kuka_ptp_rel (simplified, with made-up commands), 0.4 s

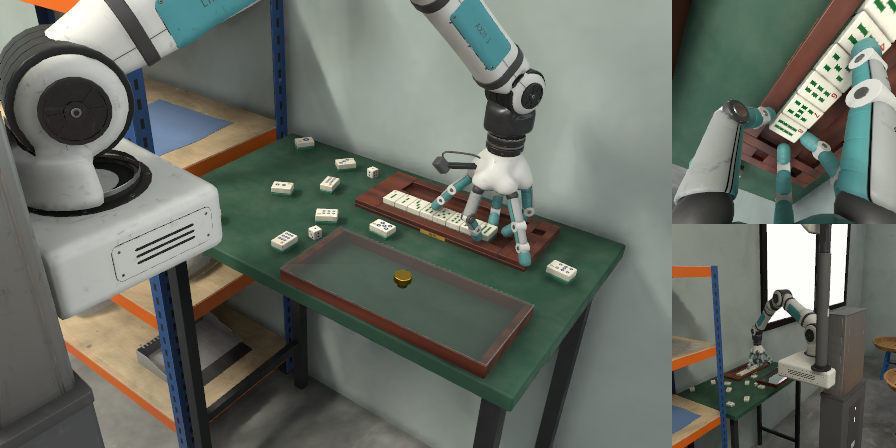R joints 18 57 78 1 46 -5, 663 -188 32, -1 1 -100, 97 -23 -1, 42, tips 0 -30 147, 103 -34 137, 17 24 147, -16 21 146, -107 -35 134. Torso joints 697. Base. Camera -209 -632 612, 63 58 -52, 68 -73 1

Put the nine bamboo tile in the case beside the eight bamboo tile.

GRIP(48.9)
SET_thumb({thumb_x 0.0, thumb_y -1.9, thumb_z -0.1})
SET_index({index_x 3.3, index_y -1.4, index_z -1.4})
SET_middle({middle_x 1.6, middle_y 3.6, middle_z 0.0})
SET_ring({ring_x -2.7, ring_y 2.9, ring_z 0.0})
SET_little({little_x 0.4, little_y 0.3, little_z -0.6})
